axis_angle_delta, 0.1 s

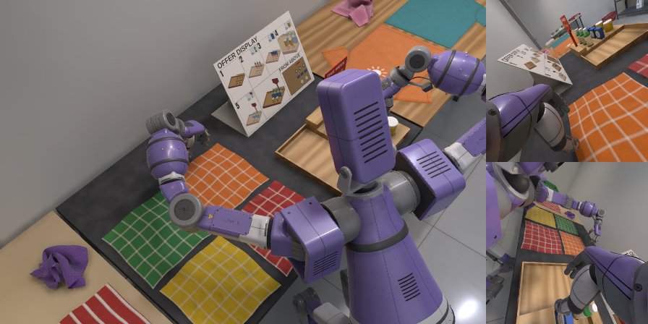R 353 -216 229, 0 -1 -100, 23 97 -1, 51, tips 15 14 124, 21 80 125, 4 80 125, -12 81 122. L 604 289 103, 0 -1 -100, -41 91 -1, 51, tips 15 -14 124, 21 -80 125, 4 -80 125, -12 -81 122. Base. Camera -398 572 1256, 58 -26 -77, -44 -90 -3

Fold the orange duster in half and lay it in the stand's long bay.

right position: 0.4 2.9 0.0; rotation: 0.17 -0.03 0.98 3.1; gripper: 5.1; thumb: 0.0 0.0 0.0; index: 0.0 0.0 0.0; middle: 0.0 0.0 0.0; ring: 0.0 0.0 0.0
left position: 0.2 0.1 -1.3; rotation: 0.72 -0.64 0.26 0.1; gripper: 5.2; thumb: 0.0 0.0 0.0; index: 0.0 0.0 0.0; middle: 0.0 0.0 0.0; ring: 0.0 -0.1 0.0
base: 0.0 0.0 0.0
